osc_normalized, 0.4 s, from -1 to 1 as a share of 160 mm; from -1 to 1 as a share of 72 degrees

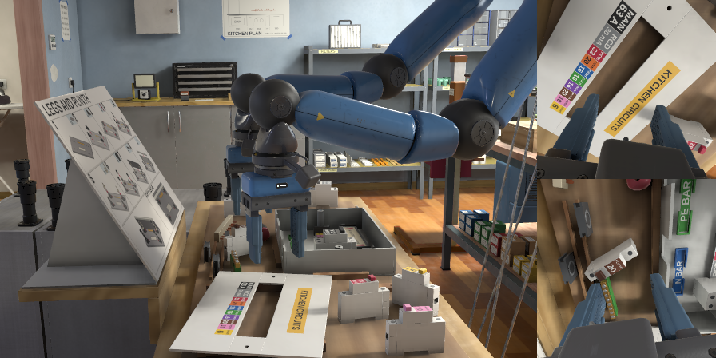R 628 43 117, 0 0 -100, -99 -11 0, 52. L 598 316 117, 0 0 -100, -96 -29 0, 59. Base. Camera 652 1203 414, -5 -98 -20, -100 5 -1

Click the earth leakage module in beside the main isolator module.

[0.002, 0.000, 0.141, 0.000, 0.000, 0.000, -0.11, 0.001, 0.000, 0.140, 0.000, 0.000, 0.000, -0.26, 0.000, -0.001, 0.000]
